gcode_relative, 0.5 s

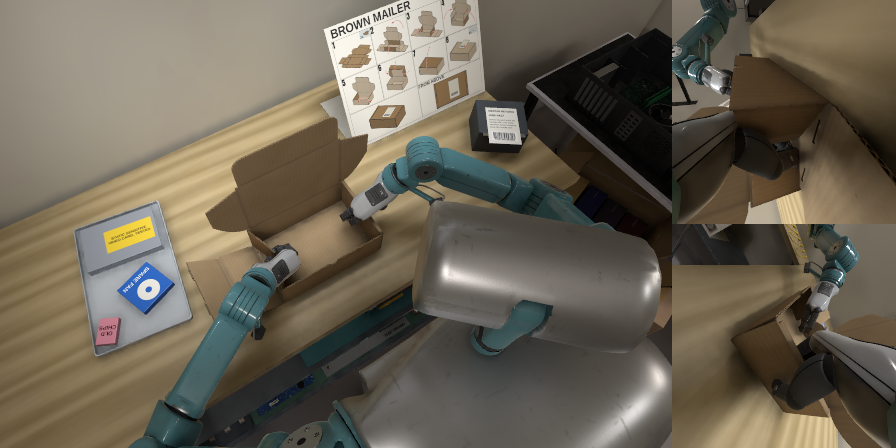R 500 -95 36, 35 0 -94, -1 100 0, 4, tips 17 39 120, 20 57 122, 5 58 121. L 520 121 22, 72 0 -70, 0 100 0, 0, tips 18 -39 123, 22 -51 126, 5 -49 124. Base. Camera 81 219 913, 42 -25 -87, -53 -85 -1

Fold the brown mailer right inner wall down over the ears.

T1 G91 G1 X0.5 Y-5.0 Z-4.5 A-0.3 B-3.7 C0.1 S0.0
T1 M100 (thumb) -0.7 4.2 0.2
T1 M100 (index) 0.1 -9.1 -2.9
T1 M100 (middle) 0.2 -8.5 -2.0
T2 M100 (thumb) -1.1 0.2 1.0
T2 M100 (middle) 0.6 1.1 -0.1
